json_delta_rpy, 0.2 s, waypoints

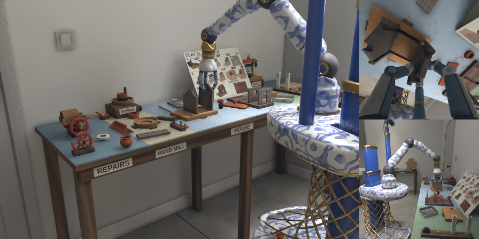R 480 299 117, 8 1 -100, 31 -95 1, 16, tips 0 -12 146, 15 10 146, -15 10 146. Base. Camera -962 900 442, 91 -29 -29, -31 -95 -3

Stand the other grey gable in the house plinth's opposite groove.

{"arm": {"position": {"x": -3.0, "y": -2.6, "z": -7.9}, "rotation": {"roll": -0.1, "pitch": -0.4, "yaw": 0.1}, "grip": 0.02, "thumb": {"thumb_x": 0.0, "thumb_y": 16.9, "thumb_z": -8.9}, "index": {"index_x": -4.0, "index_y": -12.4, "index_z": -4.4}, "middle": {"middle_x": 3.8, "middle_y": -12.5, "middle_z": -4.6}}}
